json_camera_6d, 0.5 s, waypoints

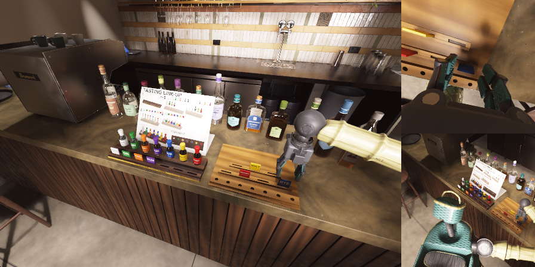R 349 154 687, 0 81 59, 95 19 -26, 58. Base. Head -16 36. Camera 617, 0 -81 -59
{"arm": {"position": [0.349, 0.154, 0.687], "rotation": [0.324, -0.557, 0.764, 0.946, 0.188, -0.264], "gripper": 0.058}, "base": [0.000, 0.000, 0.000], "head": [-0.274, 0.631]}

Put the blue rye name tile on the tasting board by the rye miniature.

{"arm": {"position": [0.348, 0.182, 0.707], "rotation": [0.325, -0.557, 0.764, 0.946, 0.188, -0.265], "gripper": 0.058}, "base": [0.000, 0.000, 0.001], "head": [-0.273, 0.631]}
